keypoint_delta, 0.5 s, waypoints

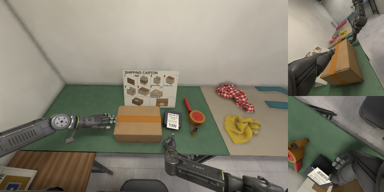R 178 684 267, 21 0 98, -1 100 0, 22, tips 13 22 104, 20 56 105, 5 56 105, -8 34 56, -18 33 51. L -226 565 260, 17 98 8, -90 19 -40, 25, tips 47 -87 62, 23 -121 81, 4 -129 85, -15 -122 81, -34 -103 72. Base. Camera 1538, 0 75 66, 100 0 0

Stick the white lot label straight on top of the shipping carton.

R514500559499510501499491501t500507500i500496500m500496500r500500499l500500499 L500500500504499502496501498i500499499r500499499l500500499 B500500500
